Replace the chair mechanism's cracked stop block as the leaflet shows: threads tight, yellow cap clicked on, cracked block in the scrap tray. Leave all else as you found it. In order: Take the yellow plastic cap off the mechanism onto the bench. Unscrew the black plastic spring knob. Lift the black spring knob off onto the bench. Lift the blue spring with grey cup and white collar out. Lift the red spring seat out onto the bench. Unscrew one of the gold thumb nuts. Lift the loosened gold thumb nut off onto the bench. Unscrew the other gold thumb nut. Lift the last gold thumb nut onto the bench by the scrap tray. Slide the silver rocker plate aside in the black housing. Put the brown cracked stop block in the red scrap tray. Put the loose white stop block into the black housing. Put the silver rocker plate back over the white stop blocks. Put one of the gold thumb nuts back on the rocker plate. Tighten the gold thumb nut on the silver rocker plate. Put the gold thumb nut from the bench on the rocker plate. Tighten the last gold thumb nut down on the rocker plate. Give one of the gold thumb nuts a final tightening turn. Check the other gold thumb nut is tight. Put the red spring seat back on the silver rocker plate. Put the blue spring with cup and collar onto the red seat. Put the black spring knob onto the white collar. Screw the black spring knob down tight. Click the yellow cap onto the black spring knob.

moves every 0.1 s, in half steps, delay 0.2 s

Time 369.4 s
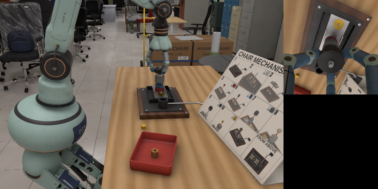C523 R520579504500600500598500479045t500470646i527516646m474515646e442479491

R499500501499618501500
R499500501501618501500i480486491m521488490
R501500501501620501500
R500500500500618500500
R501500501499618501500
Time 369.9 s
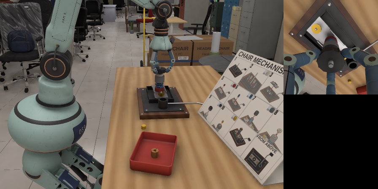C523 R520579504500600500525500403045t500470646i527516646m474516646e442479491

R501500501499618501500
R500500500500616500500
R500500500500612500500
R500500500500572500500
hold
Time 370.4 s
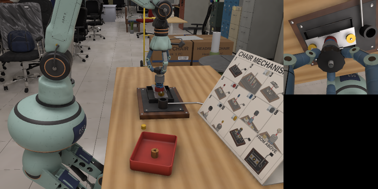C523 R520579505500600500425500433045t500470646i527515646m474516646e442479491

R500498500500504500500
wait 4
Rm520487490
hold
hold
R500498500500498500500t500509497i489493496m510493496
R500498500500488500500t500501500i499500500m501500500
R500498500500450500500t500498500i502501500m498501500
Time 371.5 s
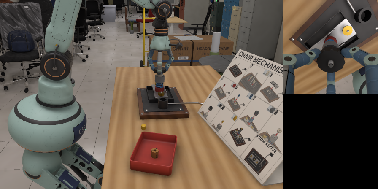C523 R520579505500600500408500460045t500470646i527515646m474515646e442479491

R500498500501412499500t500496500i504501500m497502500
R500500500501394499500t500495500i505502500m496503500
R500500500500390500500t500495500m496503500
R500500500500390500500m497502500
R500500500500388500500t500499500i501501500
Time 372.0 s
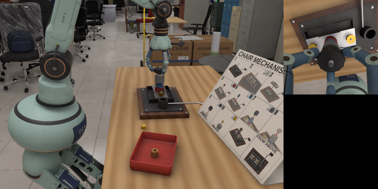C523 R520579505500600500443500418053t500465647i531517646m471517646e442479491

R500500500500388500500
R500500500501390499500
R500500500501390499500
R499500499500390500500
R500500500500388500500
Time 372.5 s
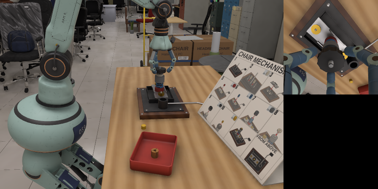C523 R520579505500600500542500409059t500463647i533519646m468519646e442479491

R500500500500390500500
R500500500500390500500
R500500500501388499500
R500500500501390499500
R500500500500392500500
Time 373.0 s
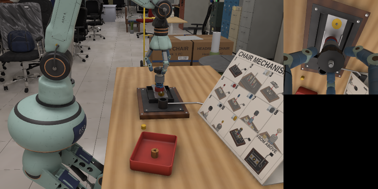C523 R520579504500600500600500490059t500463647i533519646m468519646e442479491

R500500500500388500500
R500500500500388500500
R500500500501390499500
R500500500501390499500
R500500500499390499500
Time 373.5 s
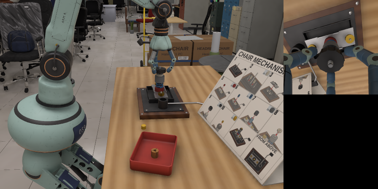C523 R520579505500600500559500581059t500463647i533519646m468519646e442479491

R500500500499390499500
R500500500501390499500
R500500500501390499500
R500500500500390500500
R500500500500388500500
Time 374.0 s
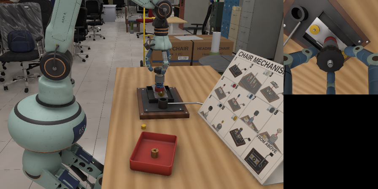C523 R520579505500600500461500592059t500463647i533519646m468519646e442479491

R500500500501388499500
R500500500501396499500
R500500500499434499500
hold
hold
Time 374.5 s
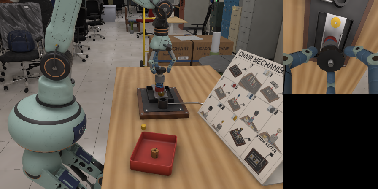C523 R520579505500600500403500524059t500463647i533519646m468519646e443479491

hold
hold
hold
R500502500
hold
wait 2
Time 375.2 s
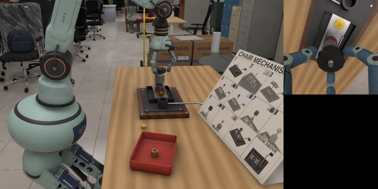C523 R520579505500600500400500505059t500463647i533519646m468519646e442479491

Rt500505500i496498500m504497500
R499500501500502500500
R499500501501504501500t500505500i496498500
R500500500501504501500t500502500i496498500m504498500
R500500500500506500500t500500499i496498500m504498500
R500500500500518500500i501500500
R500500500500556500500t500504499i496497499m503498499
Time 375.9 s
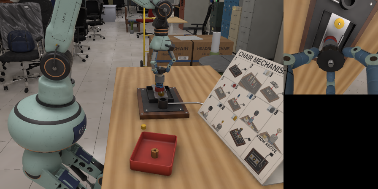C523 R520579505499600500400499508050t500467647i529517647m472516646e443479491

R500500500500596500500t500512497i487493495m510493496
R500500500500614500500t500518494i479488491m519488491
R500500500499618501500t500518494i478488490m520488490
R500500500499620501500i479489491
R499500499499620501500
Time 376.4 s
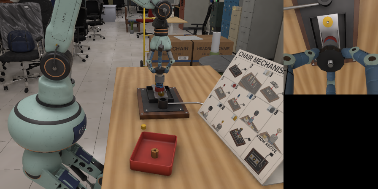C523 R520579505500600501423500564045t500469646i527515646m475515646e442479491

R497500500501618501500
R497500500501618501500m520488491
R497500500499618501500
R499500501499620501500
R499500501501618501500
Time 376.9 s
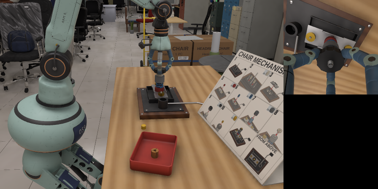C523 R520579505501600500522500597044t500469646i526516646m475515646e442479491

R499500501501618501500
R499500501500618503500
R497500503500618503500
R497500503500618500500
R499500501500620500500
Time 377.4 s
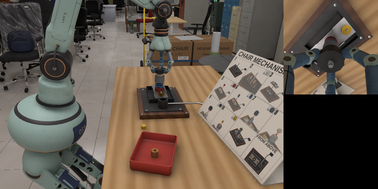C523 R520579504500600499597500523044t500469646i526516646m475515646e443479491

R499500501500620500500
R500500503501618501500
R500500503501618501500
R500500503500618500500
R500500503500620500500
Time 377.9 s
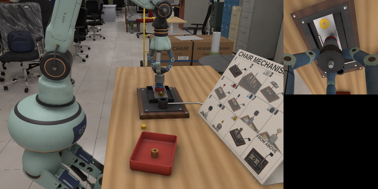C523 R520579504500600500564500423044t500470646i526516646m475516646e443479491

R500500503500618500500
R500500503501616501500
R500500503501616501500
R500500500499620501500
R500500500499612501500
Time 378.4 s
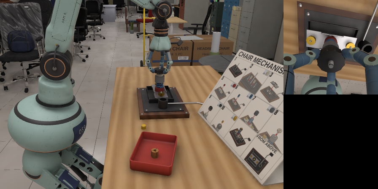C523 R520579505500600500461500408044t500470646i527516646m475516646e443479491

R500500500500570500500
hold
R500500500500504500500
hold
hold
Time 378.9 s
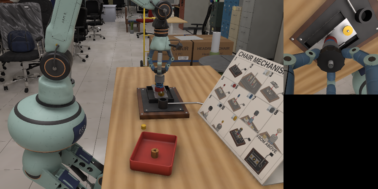C523 R520579505500600500408500460044t500470646i526516646m475515646e443479491

R500500500500498500500t500513496i484491494m516491494
R500500500500488500500t500504499i494497499m505497499
R500500500500450500500t500499500i501500500m499501500
R500500500501412499500t500497500i503501500m498502500
R500500500501392499500t500495500i504502500m497503500
R500500500500390500500m497502500
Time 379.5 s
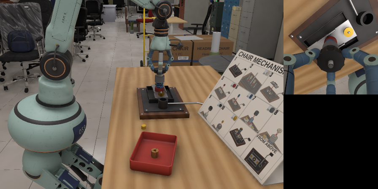C523 R520579505500600500416500446047t500469646i527517647m474516646e443479491

R501500501500390500500t500498500i502501500
R501500501501390499500t500499500i502500500m498501500
R500500500501390499500t500499500m498501500
R499500499501390499500i501500500m498500500
R500500500500388500500
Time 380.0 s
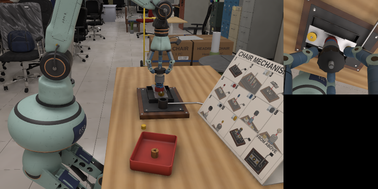C523 R520579505500600500492500400055t500464646i531518647m470518646e443479491

R500500500500388500500
R500500500501392499500m499500500
R500500500501390499500
R500500500500388500500
R500500500500390500500
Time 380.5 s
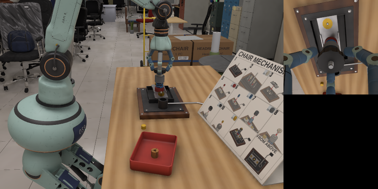C523 R520579505500600500587500450058t500463646i532518647m468518646e443479491

R500500500501390499500
R500500500501390499500
R500500500499390499500
R500500500499390499500
R500500500501390499500
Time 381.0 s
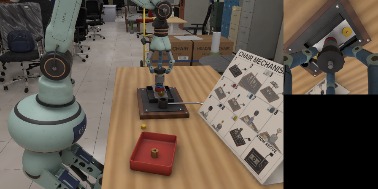C523 R520579505500600500587500550058t500463646i532518647m468518646e442479491

R500500500501388499500
R500500500500390500500
R500500500500390500500
R500500500500390500500
R500500500500390497500
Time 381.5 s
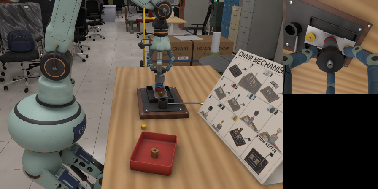C523 R520579505500600500502500600058t500463646i532518647m468518646e442479491

R500500500501390499500
R500500500500388500500
R500500500500388500500
R500500500501396499500
R500500500501436499500
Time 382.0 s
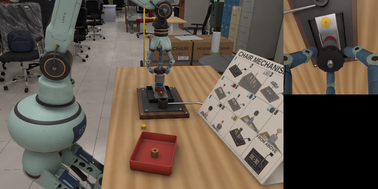C523 R520579505500600500415500553058t500463646i532518647m468518646e443479491

R500500500500476500500
hold
hold
Rt500504500i496498500m504498500
R500500500500504500500
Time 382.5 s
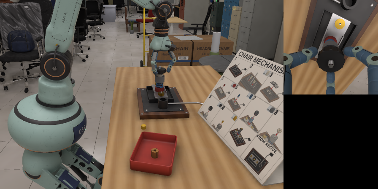C523 R520579505499600500400499505058t500463646i532518647m468518646e443479491

Rt500504500i496498500
R500500500499504499500t500504500i496498500m504498500
R500500500499506499500t500499500i501500500m504498500
R500500500500518500500t500499500i501500500
R500500500500556500500t500504499i494497498m504498499
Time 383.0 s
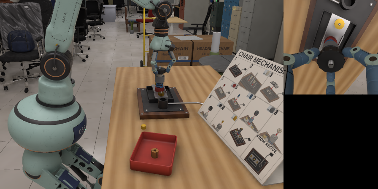C523 R520579505500600500400500508050t500467647i529517647m472516646e443479491

R500500500500596500500t500512497i485492495m512493495
R500500500500614500500t500518494i478487491m519488491
R500500500500618500500t500518493i478488490m520487490
R500500500501616501500t500517494
R500500500500618503500
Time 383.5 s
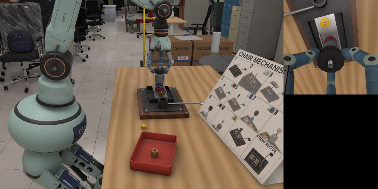C523 R520579505500600500431500573045t500469646i526515646m475516646e442479491

R500500500499620501500
R499500501499620501500i480488491
R499500501500616500500
R499500501501620501500
R497500500501618501500
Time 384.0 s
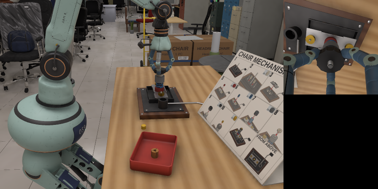C523 R520580505500600499534500594044t500469646i526515646m475515646e443479491

R499500501499616501500
R499500501499618501500
R499500501501620501500
R499500501501618501500
R499500501500618500500
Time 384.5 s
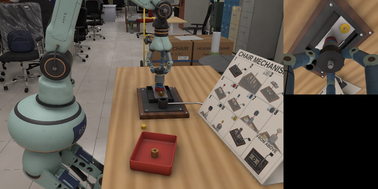C523 R520580504500600499599500512044t500469646i526515646m474515646e443479492

R499500501499620501500
R499500501500618500500
R499500501500618500500
R500500503501618501500
R500500503501618501500
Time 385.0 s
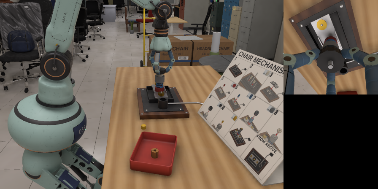C523 R520580504500600500555500417044t500470646i526515646m475516646e443479491

R500500503499620501500
R500500503499620501500
R500500503500618500500
R499500501500616500500
R500500503501612501500
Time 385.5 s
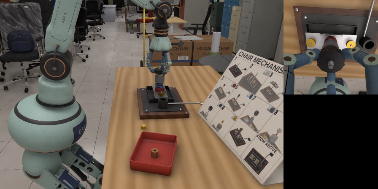C523 R520580504500600500451500413044t500470646i526515646m475516646e443479491

R501500501501570501500
R500500500500526500500i478489491
hold
hold
R500500500500498500500t500512496i484491494m514490494
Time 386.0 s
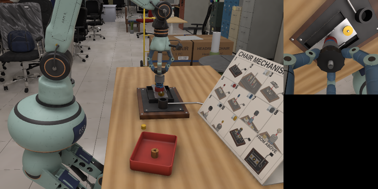C523 R520580505500600500408500460044t500470646i527515646m475516646e443479491

R501500501500488500500t500504499i494497499m505497499
R500500503500452500500t500499500i501500500m499501500
R499500501500412500500t500497500i503501500m498502500
R500500500500392500500t500495500i504501500m496502500
R500500500501388499500i503501500m497502500
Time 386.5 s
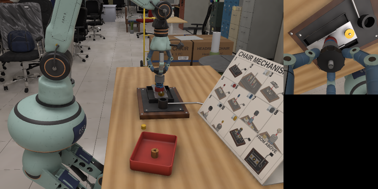C523 R520580505500600500421500439048t500468646i528517646m473516646e443479491

R500500500503390500500
R500500500500390500500i502501500m498501500
R500500500500388500500t500499500
R500500500501390499500m498500500
R500500500501390499500
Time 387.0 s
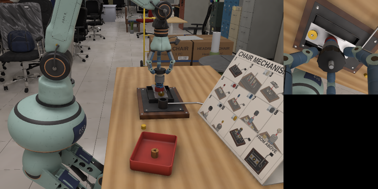C523 R520580505500600500512500401056t500464646i531518647m470519646e443479491

R500500500500390500500
R500500500500388500500
R500500500501390499500
R500500500501390499500
R500500500500388500500
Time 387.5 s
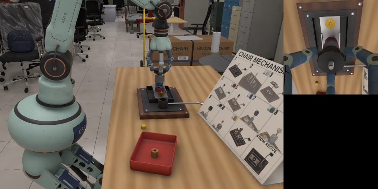C523 R520580505500600500592500460058t500463646i532519647m468518646e443479491

R500500500500390500500
R500500500501388499500
R500500500501390499500
R500500500499388499500
R500500500499390499500
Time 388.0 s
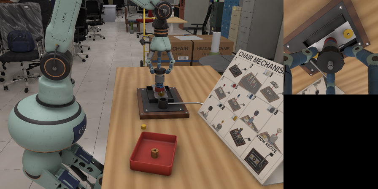C523 R520580505500600500581500559058t500463646i532519647m468518646e443479491

R500500500500390500500
R500500500500388500500
R500500500501388499500
R500500500501390499500
R500500500500390500500
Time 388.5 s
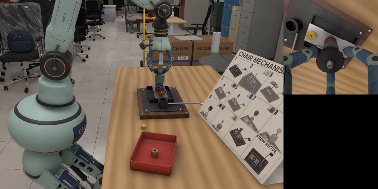C523 R520580505500600500490500600058t500463646i532519647m468518646e443479491

R500500500500390500500
R500500500501392499500
R500500500501390499500
R500500500500396497500
R500500500499436499500
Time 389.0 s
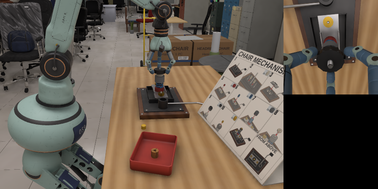C523 R520580505500600500410500543058t500463646i532519647m468518646e443479491

R500500500500478500500
hold
hold
Rt500504500i496498500m504498500
R500500500500502500500
R501500499500504500500t500504500i496498500
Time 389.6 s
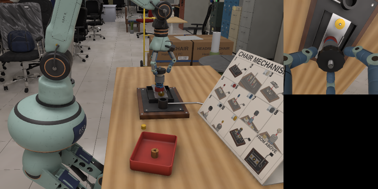C523 R520580505500600500400500505058t500463646i532519647m468518646e443479491

R501500499500504500500t500504500i496497500m503498500
R500500500500508500500t500499500i500499500m503498500
R500500500500518500500t500501500i499499500m499500500
R500500500500556500500t500508498i490495497m508495498
R500500500499596501500t500516495i480489492m517490493
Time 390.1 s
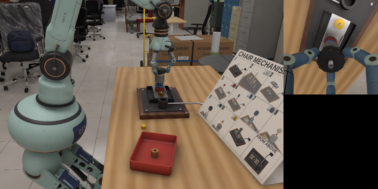C523 R520580505500600500400500509050t500467647i529517647m472516646e443479491

R500500500499614501500t500520493i475486488m524486489
R499500501500616500500t500519493
R499500501500618500500t500518493
R500500500500618503500
R500500500500620503500i476488489
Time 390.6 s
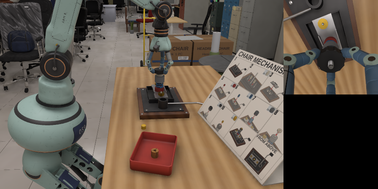C523 R520580505500600500431500572044t500470646i527515646m475515646e443479491

R499500501499618501500
R499500501500618500500
R499500501501618501500
R499500501501618501500
R499500501500618503500
